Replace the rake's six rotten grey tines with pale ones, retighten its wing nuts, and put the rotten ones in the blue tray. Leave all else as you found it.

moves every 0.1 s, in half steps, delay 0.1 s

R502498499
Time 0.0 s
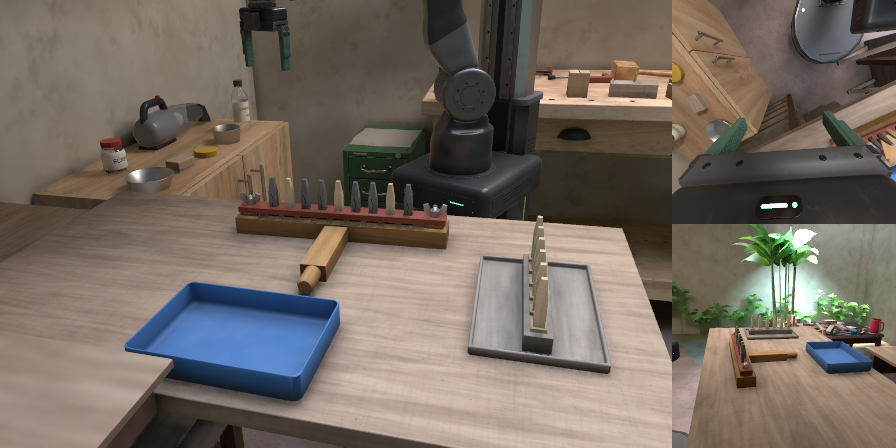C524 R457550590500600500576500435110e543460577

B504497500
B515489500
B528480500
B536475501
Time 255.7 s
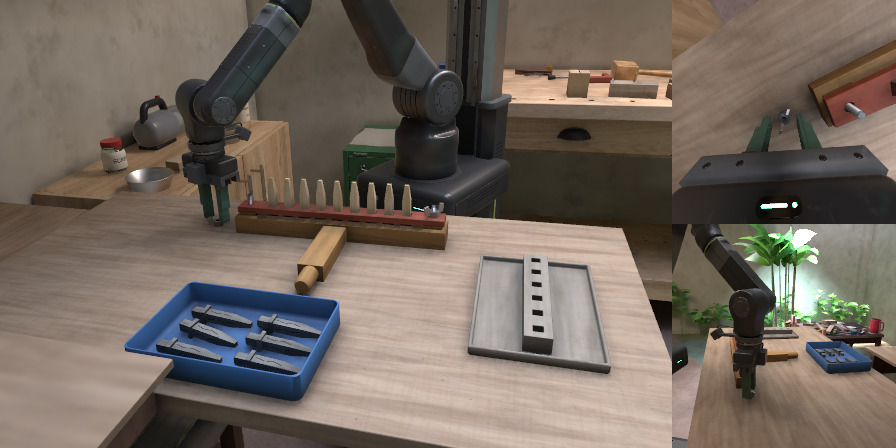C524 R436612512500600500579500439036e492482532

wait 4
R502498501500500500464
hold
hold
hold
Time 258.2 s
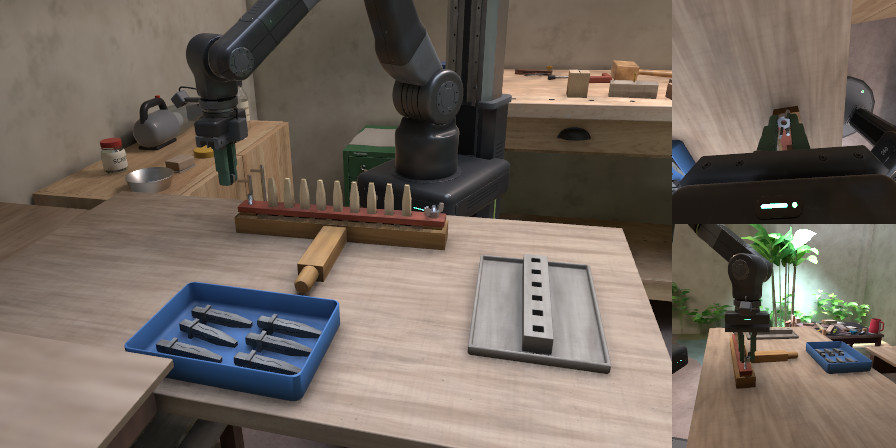C524 R446590509500600500514500599017e508470540

R539500492500404500500
R533502494500420500500
R524506496498440499500
R515510498498462499500
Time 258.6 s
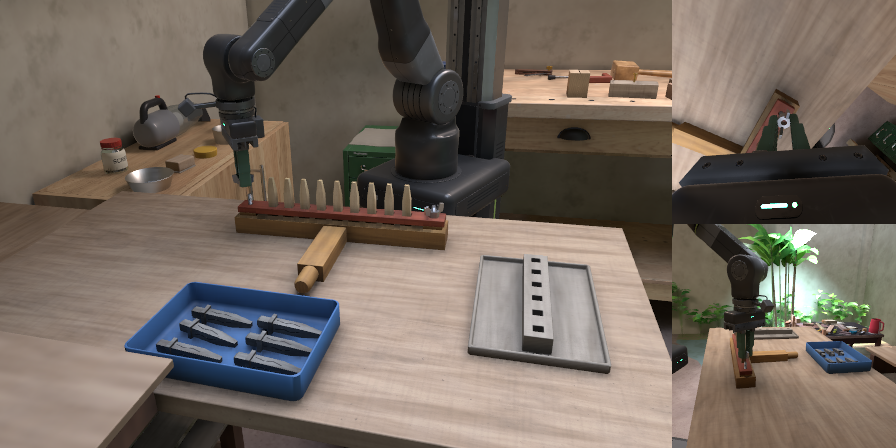C524 R453591508500600500456500590017e512469540

R509510498500480500500
hold
R502500501500498500500
R501498502
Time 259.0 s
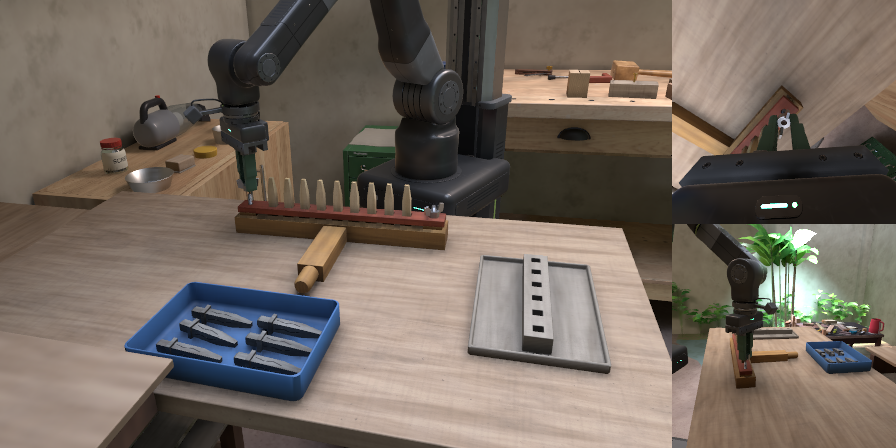C524 R454593507500600500447500585017e512469539

hold
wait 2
R502506501
R502514501
R502518501
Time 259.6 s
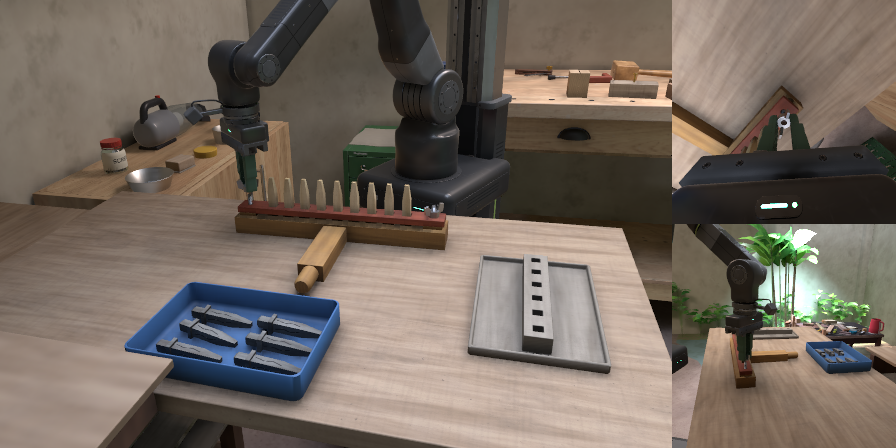C524 R454594507500600500448500585017e511470539

R502518501
R501518502
R501516502
R502508501
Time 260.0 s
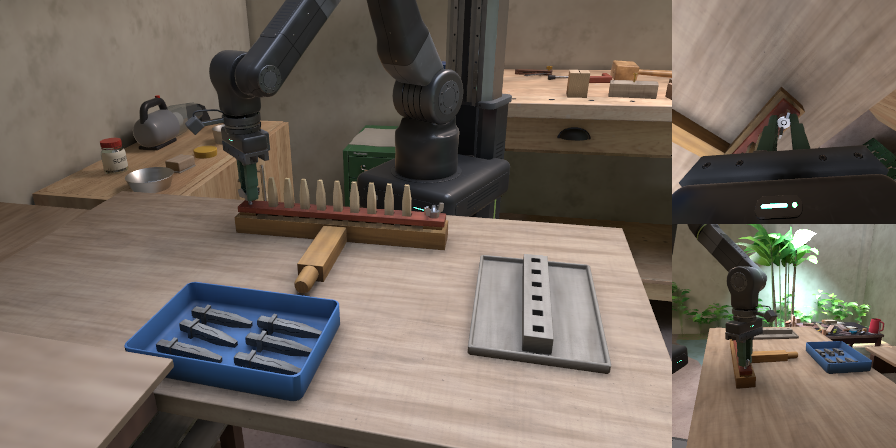C524 R454598507500600500448500585017e509471537

hold
hold
R502500501500534500500
R502500501500570500500
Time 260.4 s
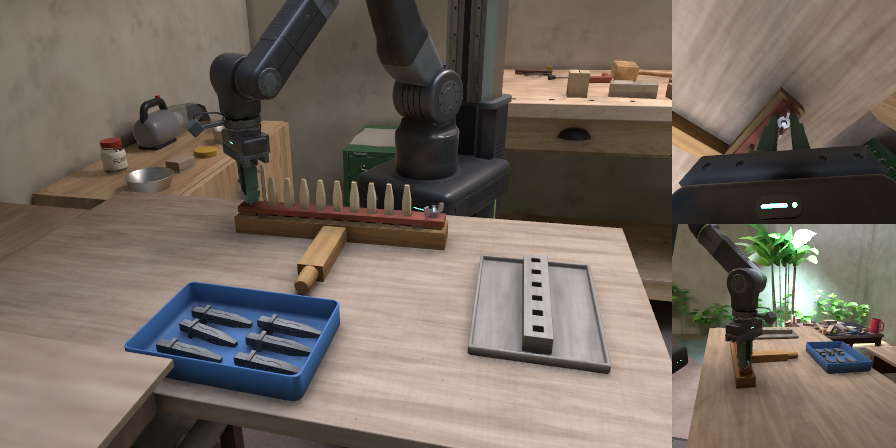C524 R454599507500600500456500590017e509471537

R502500501500596500500
R502500501500610500500
R502500501500616500500
R500500500500618500500
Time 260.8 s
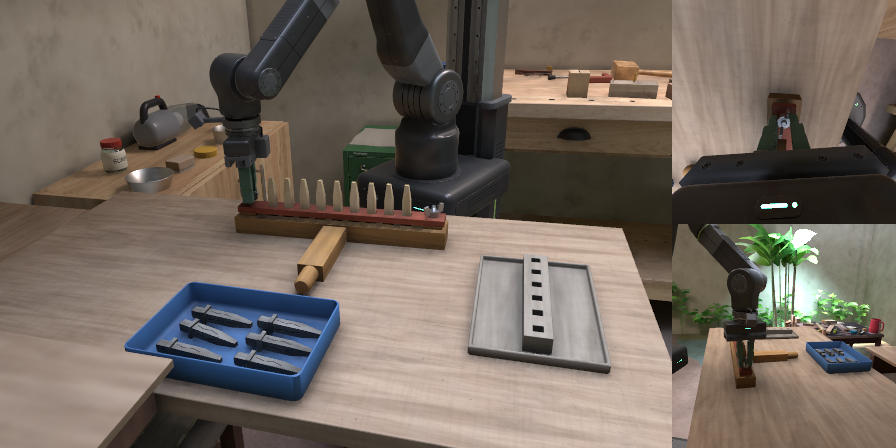C524 R454599507500600500532500595017e509471536

R500500500500618500500
R500500500500618500500
R500500500500618500500
R500500500500618500500
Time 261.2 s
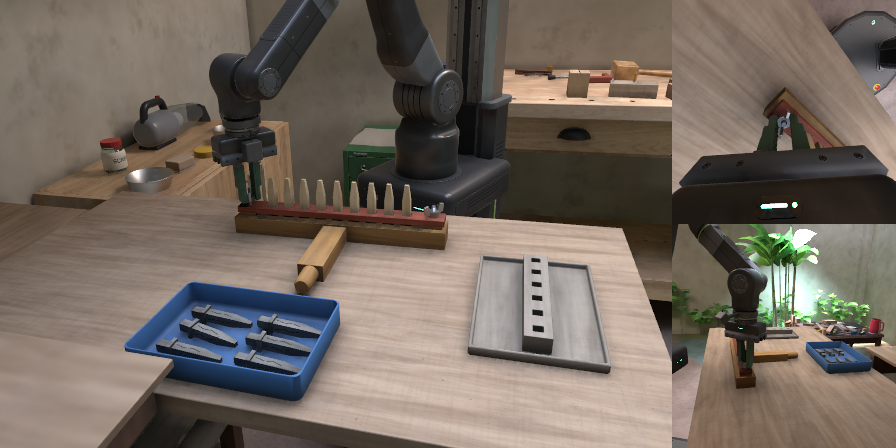C524 R454599507500600500593500536017e509471536

R500500500500618500500
R500500500500618500500
R500500500500616500500
R500500500500616500500
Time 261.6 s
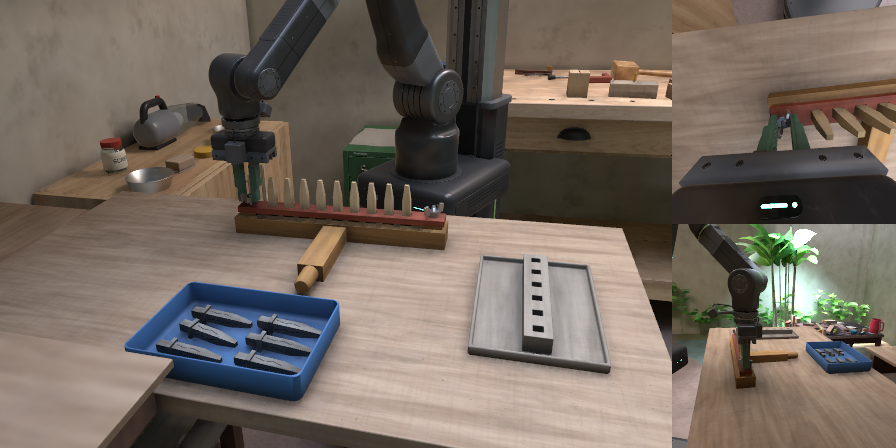C524 R454599507500600500587500451017e508471536

R501500502499618502500
R501500502499618502500
R501500502500618500500
R501500502500618500500
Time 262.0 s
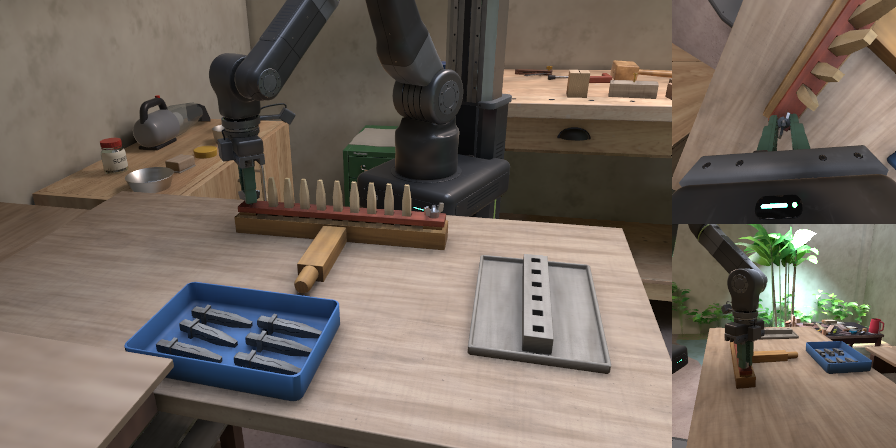C524 R454599507500600500519500402017e509471536

R501500502498618499500
R501500502498618499500
R502500501500618500500
R502500501500618500500
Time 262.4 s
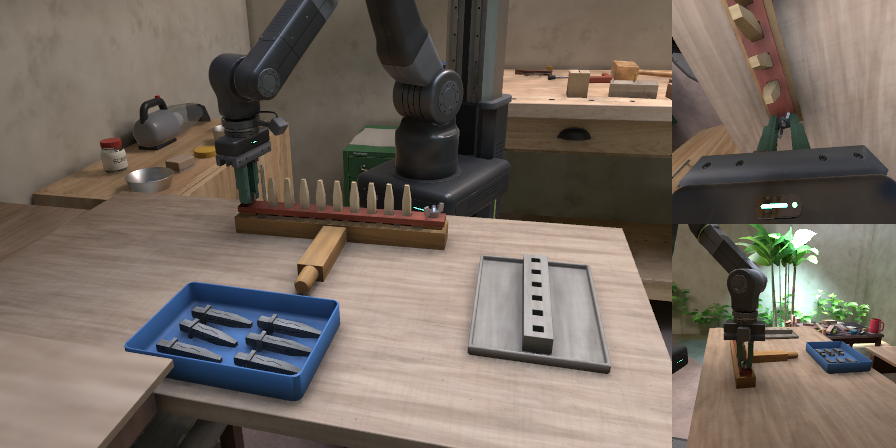C524 R454599507500600500436500423017e508471536

R502500501499618502500
R502500501499618502500
R502500501498618499500
R502500501498616499500
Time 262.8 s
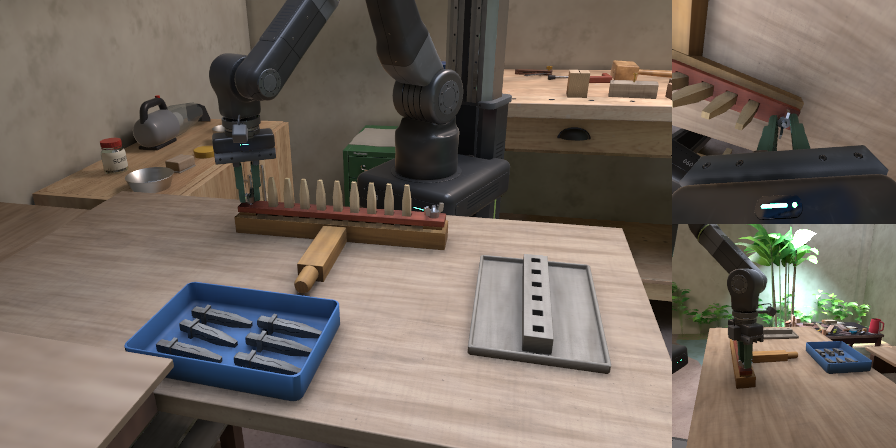C524 R454599508500600500400500500017e509471536

R502500501499604502500
R502500501500584500500
R502500501500548500500
R502500501499518502500
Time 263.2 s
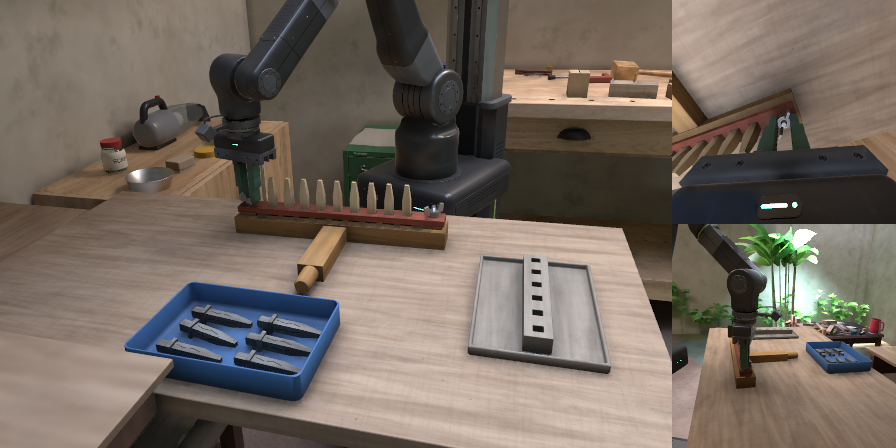C524 R454599507500600500418500557017e509471536

hold
R502500501500500500500
hold
hold
R502500501500500500519
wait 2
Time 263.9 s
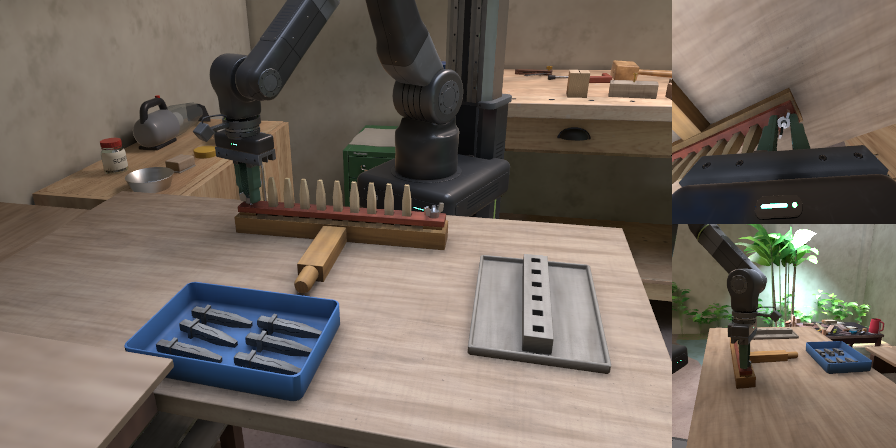C524 R454599507500600500419500558017e509471536

hold
hold
hold
hold
R501480502500482500500
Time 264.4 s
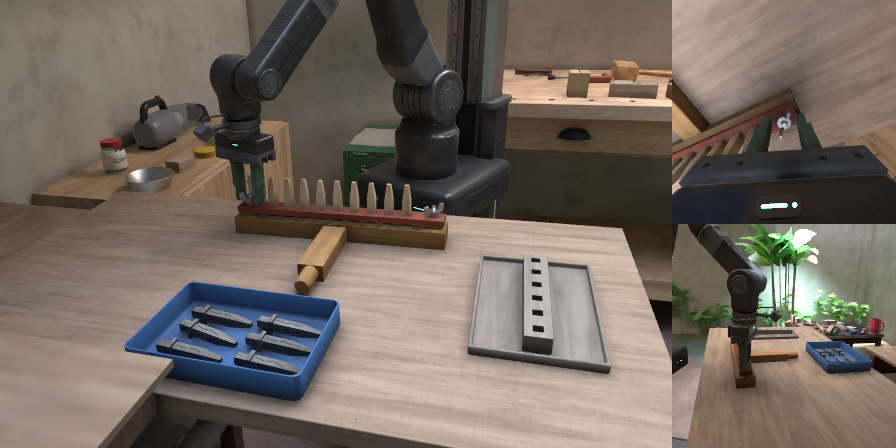C524 R454599507500600500419500558036e509471536

R501462502500460500500
R500462500500428500500
R501476498500400500500
R501488498500388500500
